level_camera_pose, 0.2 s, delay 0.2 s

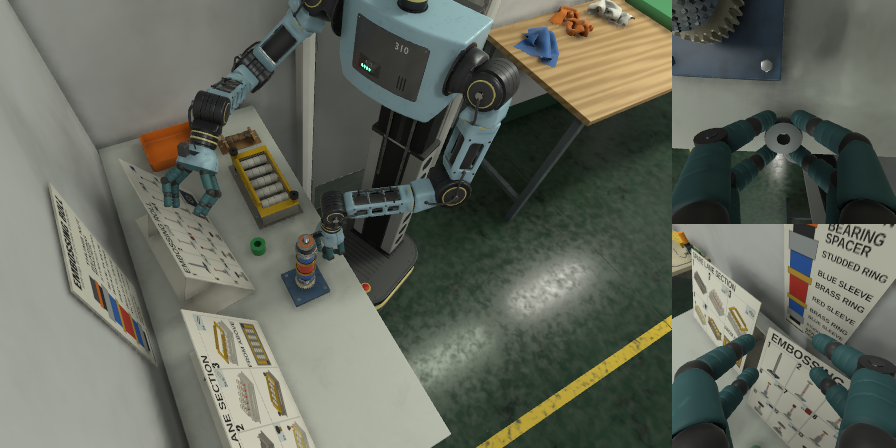R -278 766 537, -22 56 -80, -97 0 26, 51, tips 19 -34 131, 19 34 131, -19 34 131, -19 -34 131. L 51 1099 628, -2 100 0, -51 -1 86, 12, tips 19 14 129, 19 -15 130, -19 -14 130, -19 13 130. Base. Camera 1893, 6 83 55, 100 -7 0
R431692384478556420403500526051t500500500i500500500m500500500r500500500 L513775407498600500449499586012t500500500i500500500m500500500r500500500 B500500500

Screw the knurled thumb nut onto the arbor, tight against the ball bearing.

R431692384478556420403500526052m500499500 L516751406499600499452500588000t500489496i500518492m500517493r500483492
